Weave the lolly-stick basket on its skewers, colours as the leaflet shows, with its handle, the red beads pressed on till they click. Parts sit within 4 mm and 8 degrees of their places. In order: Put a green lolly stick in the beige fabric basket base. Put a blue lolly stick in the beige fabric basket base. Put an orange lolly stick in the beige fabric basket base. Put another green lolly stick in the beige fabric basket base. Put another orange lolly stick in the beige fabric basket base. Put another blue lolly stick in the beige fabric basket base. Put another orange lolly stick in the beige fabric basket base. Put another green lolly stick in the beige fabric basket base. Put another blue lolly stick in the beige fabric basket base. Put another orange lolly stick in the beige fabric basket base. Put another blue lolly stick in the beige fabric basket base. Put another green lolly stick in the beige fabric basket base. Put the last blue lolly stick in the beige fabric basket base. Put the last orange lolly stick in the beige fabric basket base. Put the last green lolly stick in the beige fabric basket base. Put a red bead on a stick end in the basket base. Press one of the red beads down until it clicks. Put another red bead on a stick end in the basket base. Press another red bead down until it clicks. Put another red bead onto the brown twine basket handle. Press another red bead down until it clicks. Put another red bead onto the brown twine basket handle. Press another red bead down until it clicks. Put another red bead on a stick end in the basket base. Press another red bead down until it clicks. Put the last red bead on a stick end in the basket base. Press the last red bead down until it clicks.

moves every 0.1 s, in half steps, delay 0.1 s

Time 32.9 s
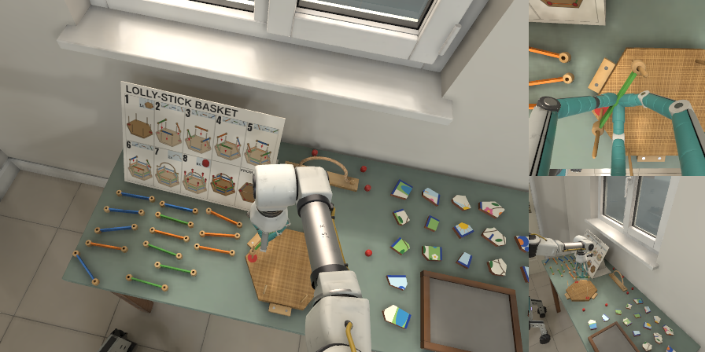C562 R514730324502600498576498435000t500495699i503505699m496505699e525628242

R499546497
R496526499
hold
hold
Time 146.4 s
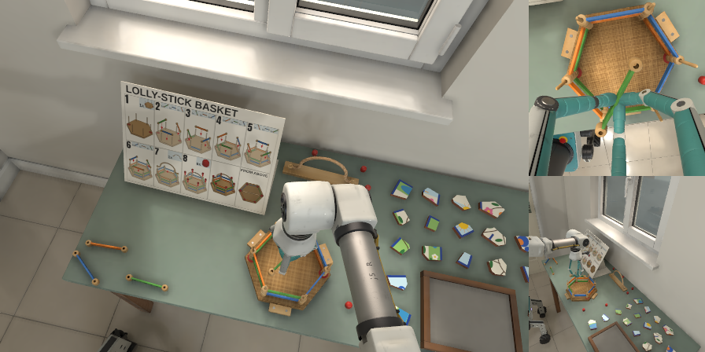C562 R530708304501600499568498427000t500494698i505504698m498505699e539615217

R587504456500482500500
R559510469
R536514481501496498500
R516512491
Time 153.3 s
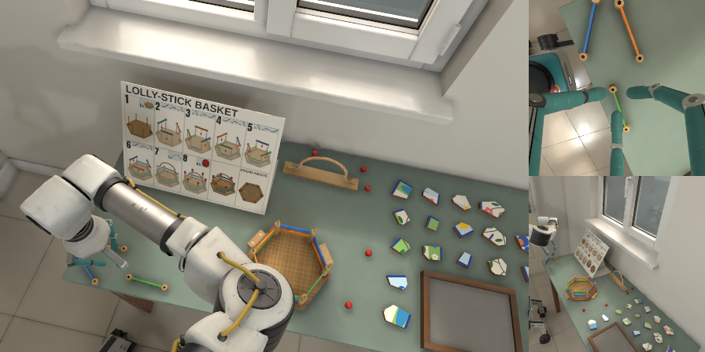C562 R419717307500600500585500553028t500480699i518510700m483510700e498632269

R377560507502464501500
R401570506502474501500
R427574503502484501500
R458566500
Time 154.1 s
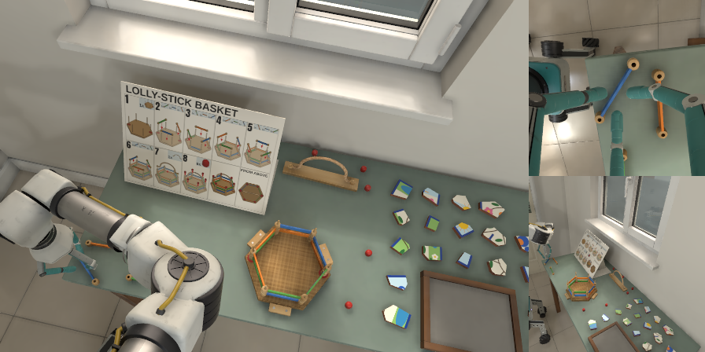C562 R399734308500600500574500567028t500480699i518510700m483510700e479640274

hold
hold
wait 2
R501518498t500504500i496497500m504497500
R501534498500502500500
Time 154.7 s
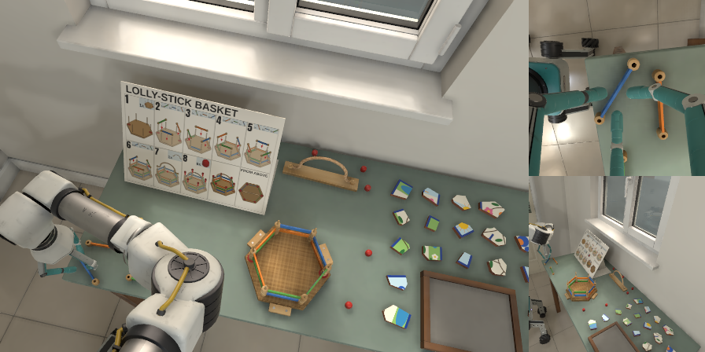C562 R399735308500600500574500567025t500481699i517509700m484509700e479641274

R501540496t500504500i495497500m505497500
R499532497t500504500i495498500m505498500
R498520499t500504500i495498500m505498500
R498512499t500504500i495498500m505497500
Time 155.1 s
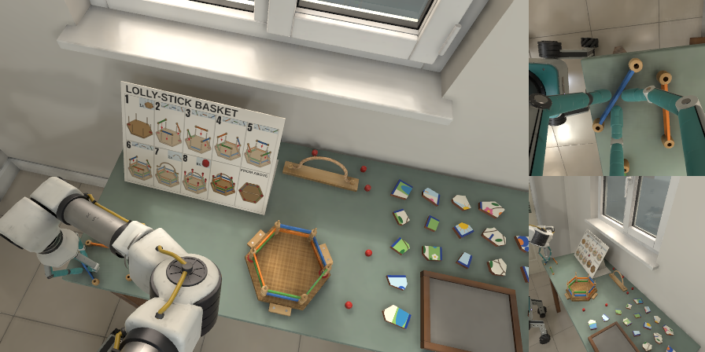C562 R400741308500600500574500567011t500487699i510506700m491506700e478643273

Rt500504500i496497500m504497500
R498504499t500504500i496497500m504497500
Rt500499500i496497500m505497500
R498504499t500506498i493495497m508495497
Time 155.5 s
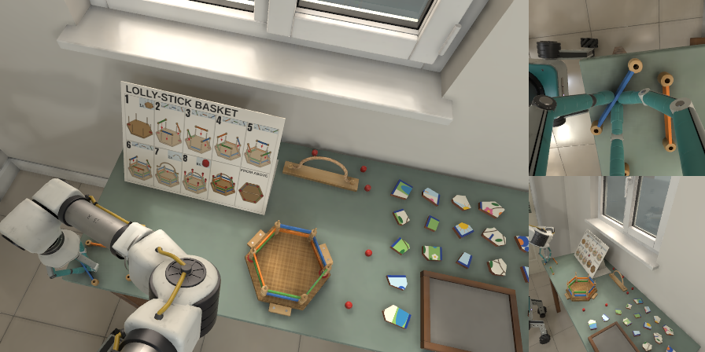C562 R400742308500600500574500567004t500489700i506504700m495504700e478643273

R496502499t500518492i479487488m521487488
R496496499t500529487i465480479m534480478
R498480499t500531485i462478476m537478475
R503460499
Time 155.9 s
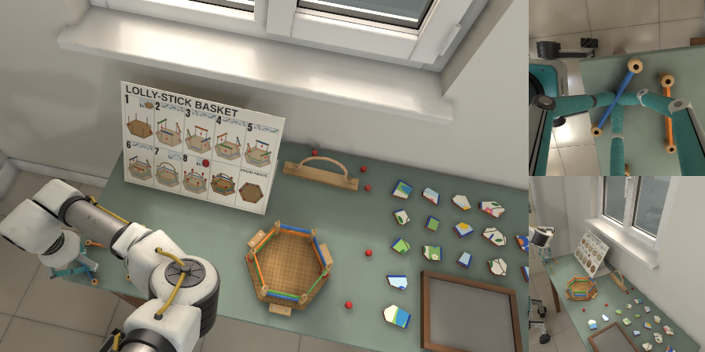C562 R400741308500600500574500567000t500492698i504503699m497503699e478643273

R513436500500504500500
R527418503498512499500t500529487
R552408507499524497500
R575408511499536497500
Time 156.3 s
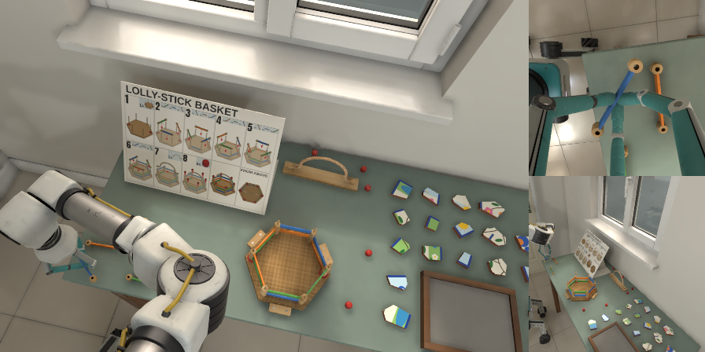C562 R404730308500600500578500563000t500492698i504503699m497503699e484638274

R595416513499544497500e585466474
R609428516498548499500
R616442514498550499500
R621452518501550498500
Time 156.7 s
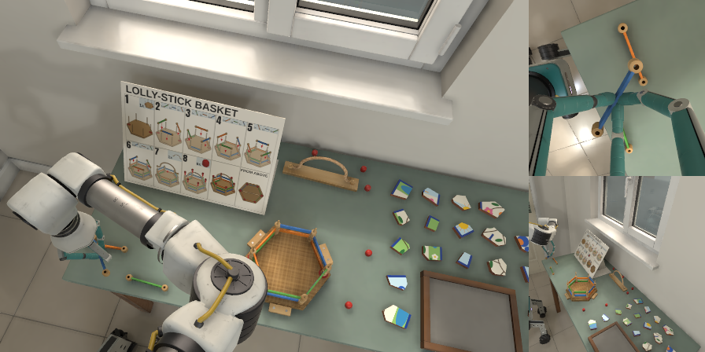C562 R420718311500600500591500541000t500492698i504503699m497503699e498633269

R623460517499550497500
R625466517499550497500
R625472517499550497500
R625476517501550498500
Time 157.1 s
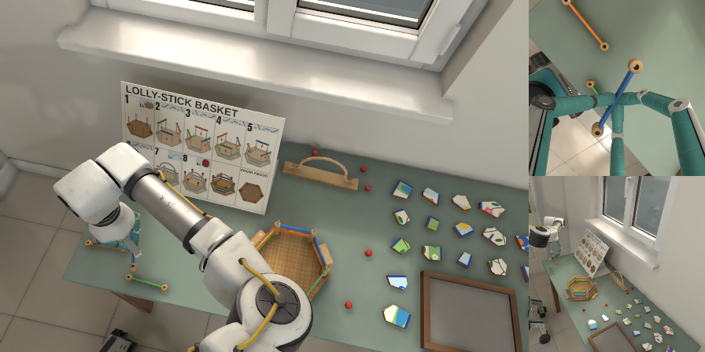C562 R441712314501600499599500514000t500492698i504503699m497503699e510628261

R627480518501550498500
R627482518501550498500
R627484518501550498500
R627486518501550498500
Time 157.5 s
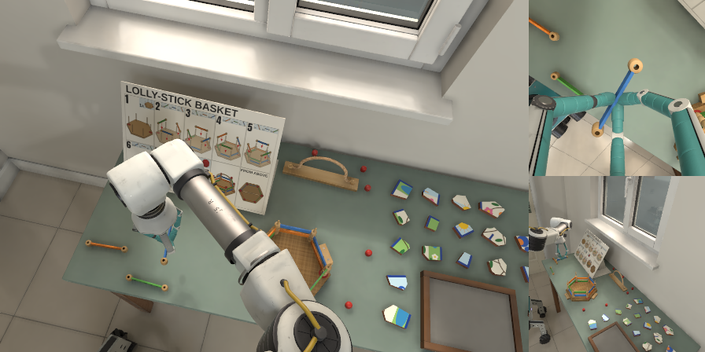C562 R461710317501600499599499486000t500492698i504503699m497503699e520625252

R629490519501552498500
R629492519501552498500
R630494517501550498500
R630494517501550498500
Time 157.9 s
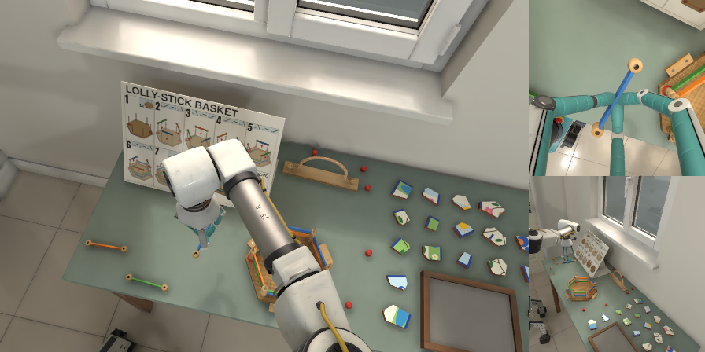C562 R483708320501600499591499458000t500492698i504503699m497503699e526622244

R631496517501548498500
R630496517501544498500
R619500515501532498500
R601504513501520498500
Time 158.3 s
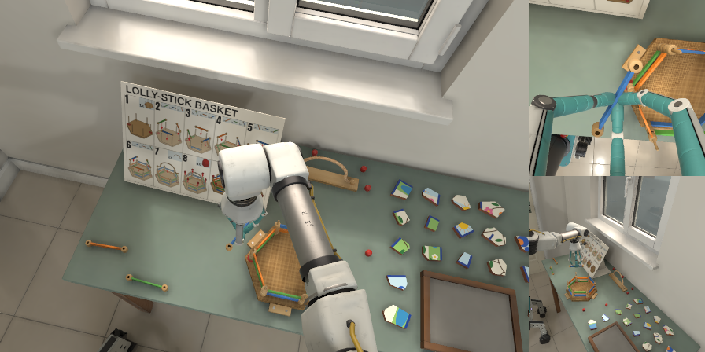C562 R504708323501600498578498437000t500492698i504503699m497503699e529621240

R571510509501510498500
R544514507
R520512503501502498500
hold
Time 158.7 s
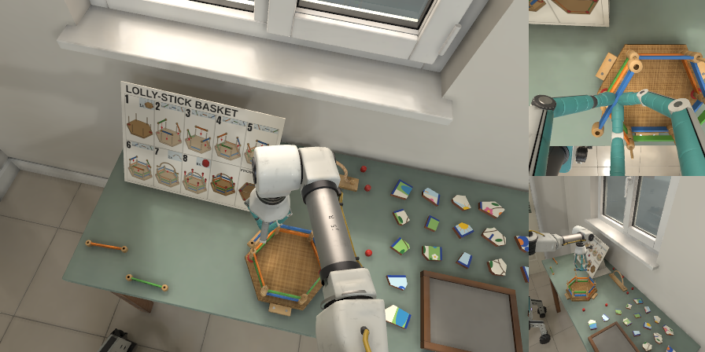C562 R514711324501600498575498434000t500492698i504503699m497503699e529621239

hold
hold
hold
R499500497500502500500
R499502496500504500500
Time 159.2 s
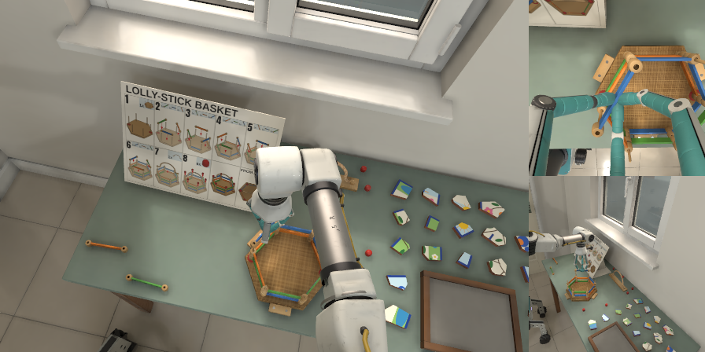C562 R514711324502600499575498434000t500492698i504503699m497503699e529621239

R499506496500506500500
R499510497
R497512497
R496512499
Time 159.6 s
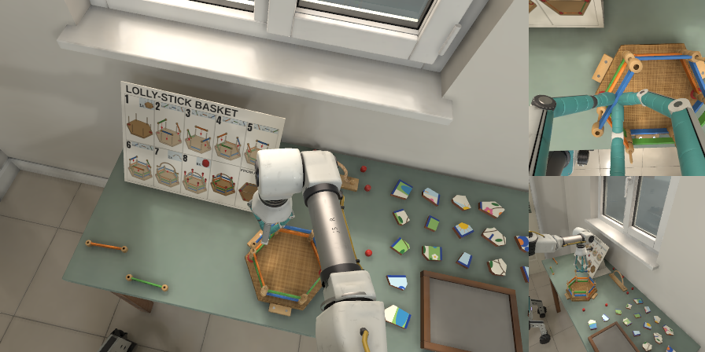C562 R514713324501600499573498432000t500492698i504503699m497503699e529622239

R497512497
R498512499
R498512499
R498512499
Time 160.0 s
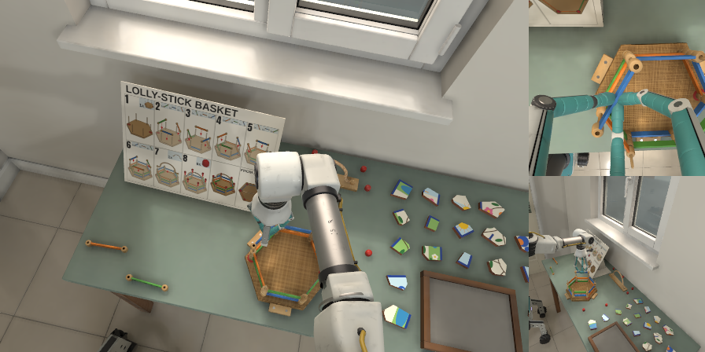C562 R514715324502600498573498432000t500492698i504503699m497503699e529623239

R496512499
R496512499
R496512499
R498512499
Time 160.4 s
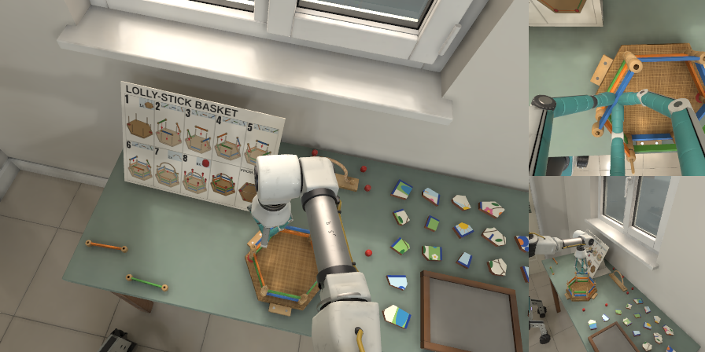C562 R514718324502600499573498432000t500492698i504503699m497503699e528624239

R498512499
R499512497
R497512497
R496512499
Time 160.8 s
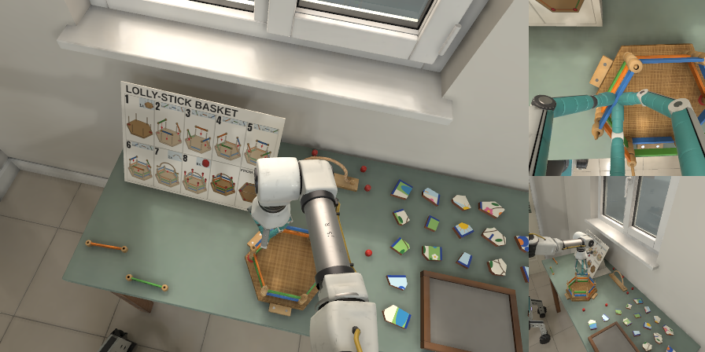C562 R514720324502600498573498432000t500492698i504503699m497503699e528625240

R496508499
R498504499
hold
hold
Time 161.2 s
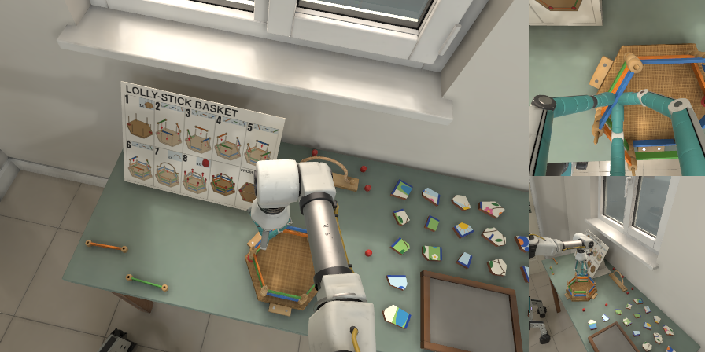C562 R514722324502600498573498432000t500492698i504503699m497503699e527625240

hold
R498498499t500515494i480488490m519488490
R496500499t500499500i500500501m500500501
R496498499i501500500m499500500
Rt500499500i501500500m499500500
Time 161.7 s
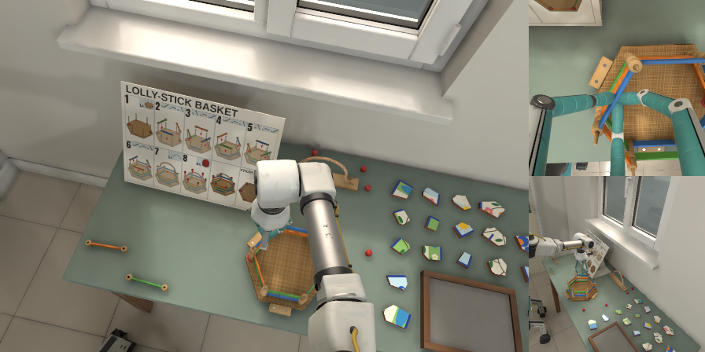C562 R514722324502600499573498432003t500490698i506504700m495504700e527625240

R498496499t500499500i501500499m499500499
R496490499t500498499i502501499m498501499
R494474498t500490501i509505500m489506500
R484456499t500489501i510505500m487506500
R456446498500506500500t500493501m491504500
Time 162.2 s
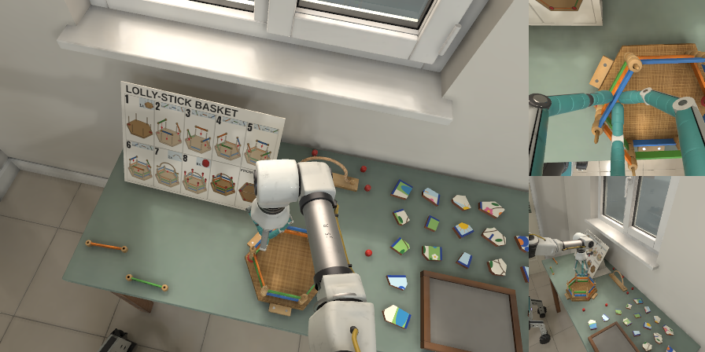C562 R514720324502600499573498432018t500482698i512507699m488508699e528624239

R425446496500512500500t500500501i503502500m497501500
R392456495500522500500
R370466496500530500500
R358476496500536500500
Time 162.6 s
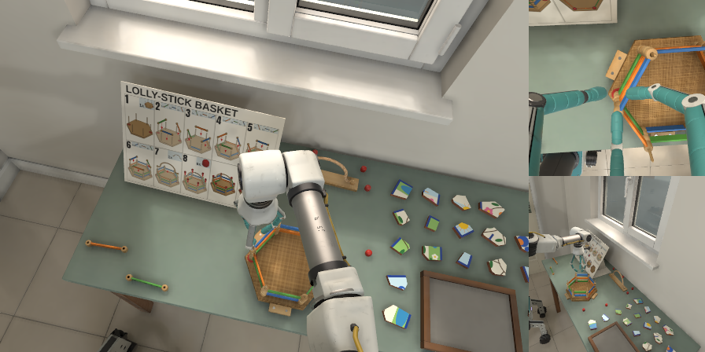C562 R502712323501600499568498426027t500480700i517510699m482510699e527623241

R354484495500538500500
R351492496500540500500
R350496493500540500500
R350500495500542500500
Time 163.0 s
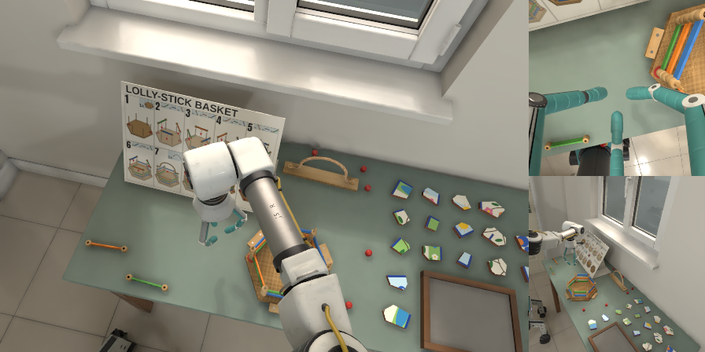C562 R479710323501600499551498414027t500480700i517510699m482510699e521626249

R350502493500542500500
R352506494500542500500
R352510494502540501500
R352516494502540501500
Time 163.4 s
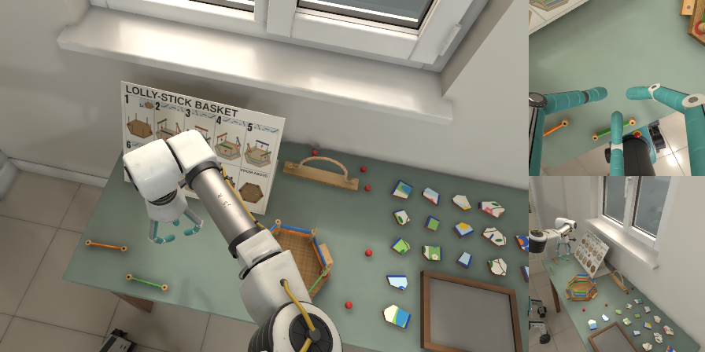C562 R455711322501600499529498404027t500480700i517510699m482510699e511632258

R352520494502540501500
R354528495500540500500
R358536496500540500500
R364552496502540501500
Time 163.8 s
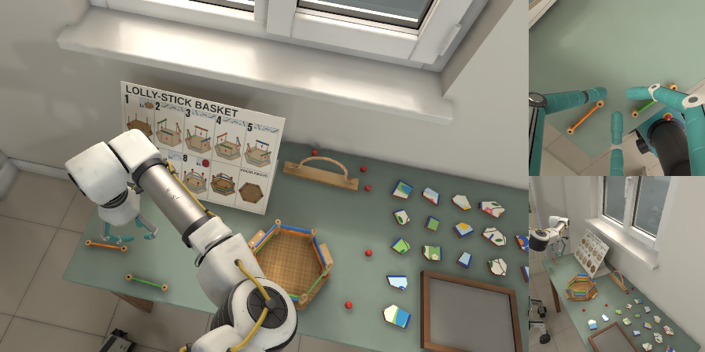C562 R432715322501600499507499400027t500480700i517510699m482510699e497638266

R375566495502538501500
R400576496502528501500
R430578495502518501500
R459570497502510501500
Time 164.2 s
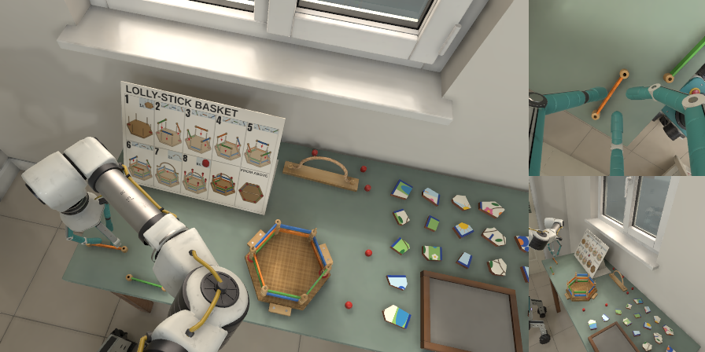C562 R413725322501600499488499401027t500480700i517510699m482510699e482646269

R480554497
R492534499
R496516499
hold
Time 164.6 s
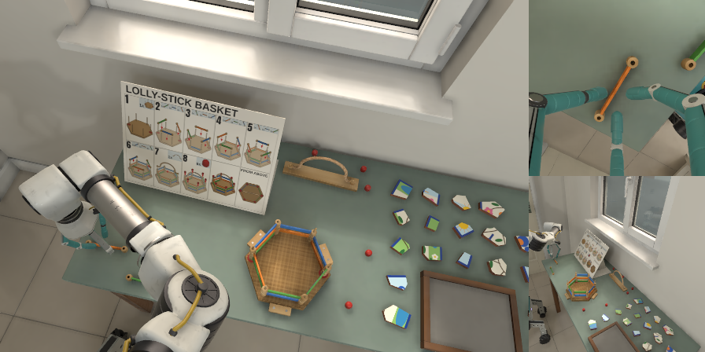C562 R409734321500600499485499401027t500480700i517510699m482510699e479649268

hold
hold
R498514499t500503500i499499501m502499501
R496530499t500505500i497498501m504498501
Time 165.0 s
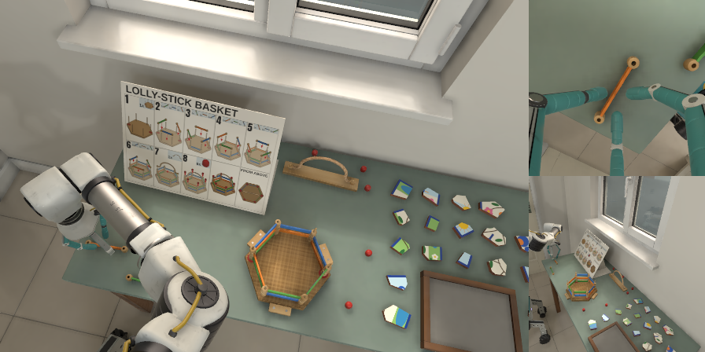C562 R409735321500600500485500401027t500481700i517510699m483510699e479649268

R496538499t500505500i496497500m504497500
R496532499t500505500i495497500m505497500
R498520499t500505500i495497500m505497500
R498510499t500505500i495497500m505497500
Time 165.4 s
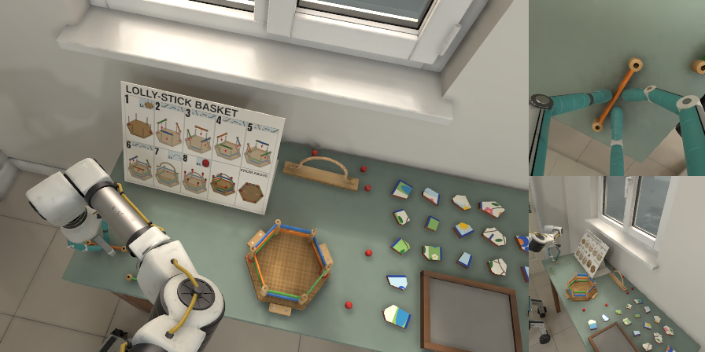C562 R409741321500600500485500401012t500488700i511506700m489506700e478651267

R500506500t500505500i495497500m505497500
R498504499t500506500i495497500m505497500
R498504499t500500499i500499499m505497499
Rt500507498i493495497m507495497
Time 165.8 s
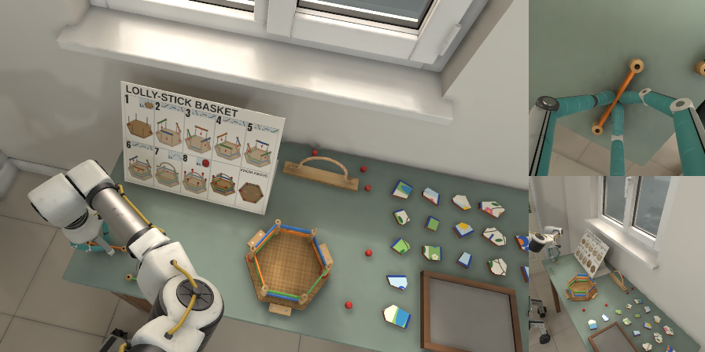C562 R409741321500600500485500401005t500491700i507505700m494505700e477651267

Rt500519492i478486489m521486489
R498496499t500531486i465479480m532479480
R499482497t500533483i463476476m537476476
R501462498i465476477
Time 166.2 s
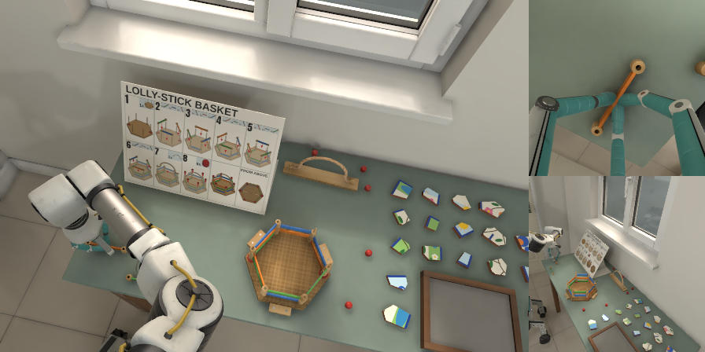C562 R409741321500600500485500401000t500494698i503504699m496504699e478651267

R512440496t500531485i464476476m537477476
R526422492
R552414484
R579412478
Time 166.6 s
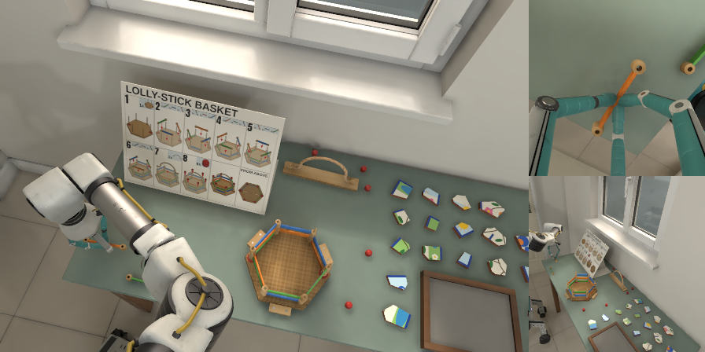C562 R413731320500600500485500401000t500494698i503505699m496504699e484647267

R600420473500502500500
R612432468
R620446465498502499500
R624456464
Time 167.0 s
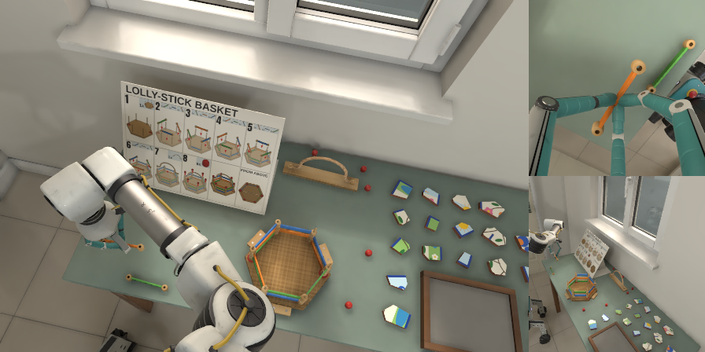C562 R430719316500600501484501401000t500494698i503505699m496504699e501641260

R629464464
R631468464498502499500
R631474464498502499500
R629478462
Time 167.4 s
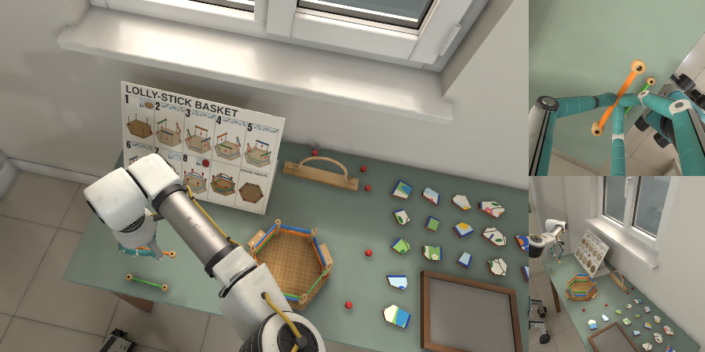C562 R452714310500600500483500401000t500494698i503505699m496504699e516636249

R629482462498502499500
R631484462
R631486462498502499500
R633488463
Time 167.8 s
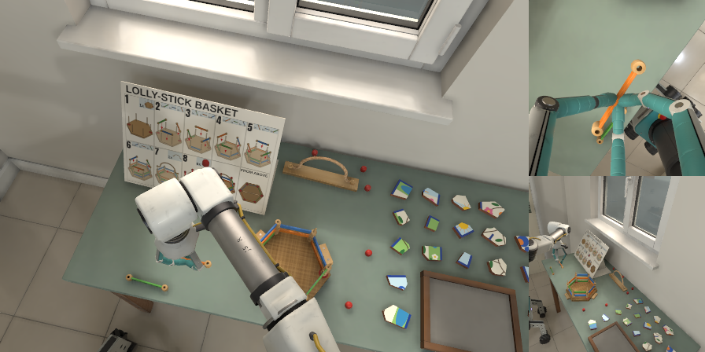C562 R473712304500600499482499402000t500494698i503505699m496504699e528630235

R633490463498502499500
R633492463
R633494463
R631496462498502499500
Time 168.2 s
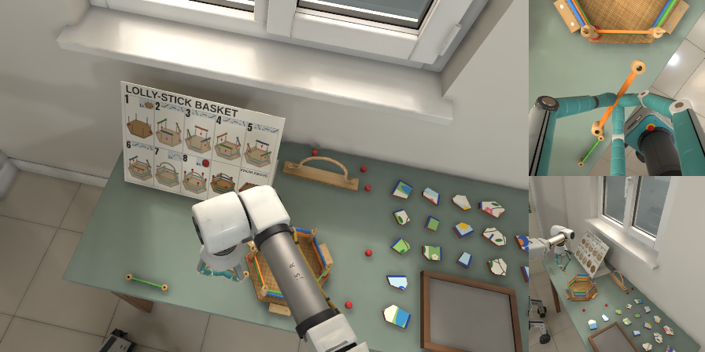C562 R495711298500600499481498402000t500494698i503505699m496504699e535624221

R631496462
R627498463
R615500467
R594504473
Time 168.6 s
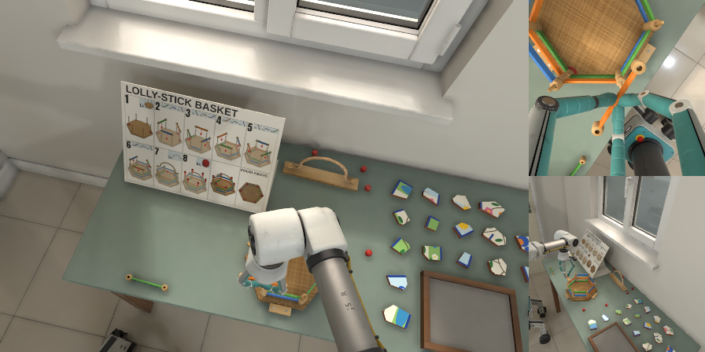C562 R516711292499600498481498402000t500494698i503505699m496504699e539619210

R566510480
R540514488
R517512493
hold
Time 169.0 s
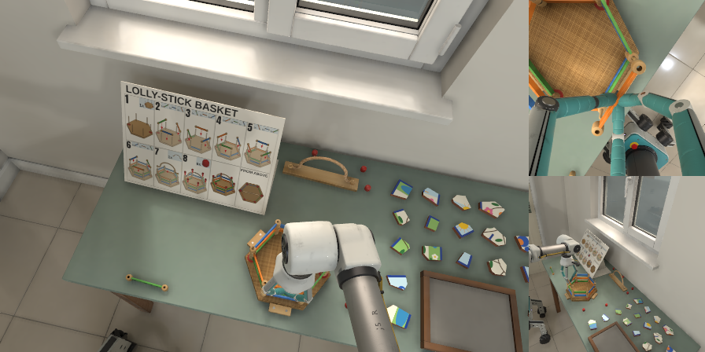C562 R525713290500600498481498402000t500494698i503505699m496504699e540618206

hold
R498498499
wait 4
R496500501
R495504502500498500500
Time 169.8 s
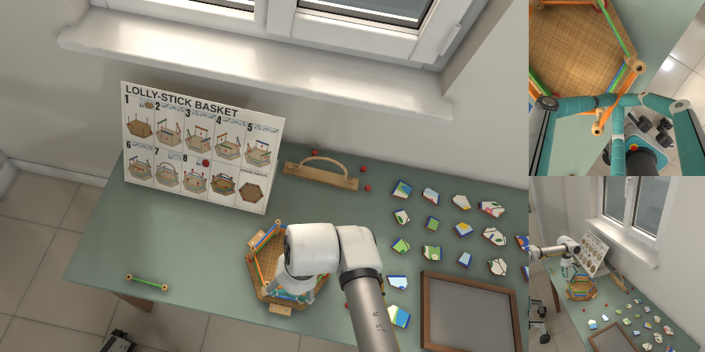C562 R525714290500600498481498402000t500494698i503505699m496504699e540618206

R496508501
R496510501
R496512499
R496512499
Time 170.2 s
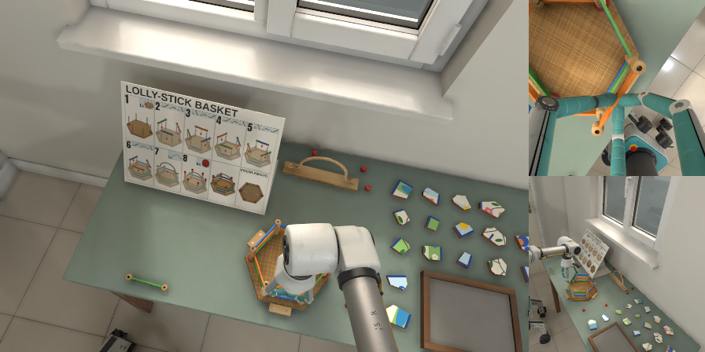C562 R525715290500600498482498402000t500494698i503505699m496504699e539619207

R498512499
R498512499
R498512499
R498512499
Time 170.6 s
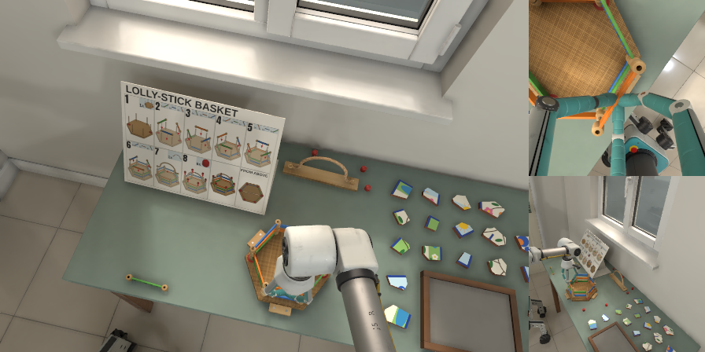C562 R525718290500600498482498402000t500494698i503505699m496504699e539620207

R496512499
R497512497
R497512497
R498512499
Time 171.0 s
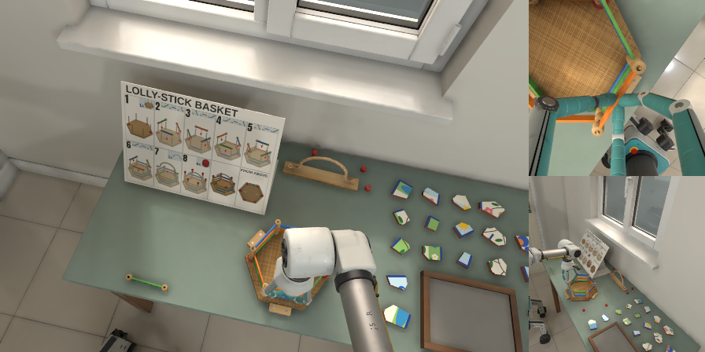C562 R525720290500600498482498402000t500494698i503505699m496504699e539621208

hold
hold
hold
hold
R496498499t500526488i469479481m532479481
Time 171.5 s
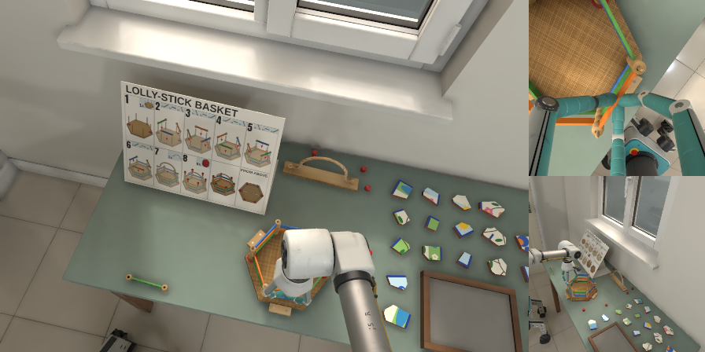C562 R525721290500600498482498402000t500493698i504505699m496505699e538622208

R496500499t500511496i486491494m514491494
R496498499t500499500i500500501m500500501
Rt500499500i501500500m499500500
R498496499t500499499i501500499m499500499
R496492499t500499500i501500499m499500499
R487480500t500496500i504502500m496502500
R474468502t500489501i512505500m489505500
R444466504m490504500
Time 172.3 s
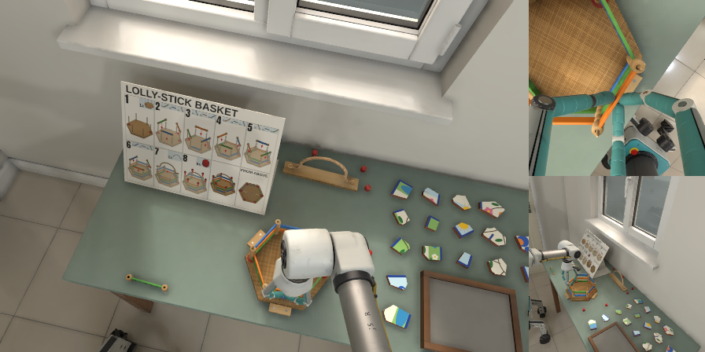C562 R524720290500600498482498402010t500488699i508507699m491507699e539621208

R413474506t500495500i507502500
R383484509500502500500t500499500m498500500
R365490511502504501500
R357494510
